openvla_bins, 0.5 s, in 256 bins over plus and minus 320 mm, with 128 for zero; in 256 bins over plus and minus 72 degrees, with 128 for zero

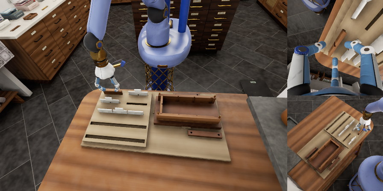R -171 -47 737, 8 63 77, -13 78 -62, 57, tips 0 -36 147, 31 19 147, -32 18 146. Base. Camera 610, -8 -63 -77

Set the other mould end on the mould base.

129 135 137 128 129 128 102 128 128 128 128 128 128 128 128 128 128 128 128
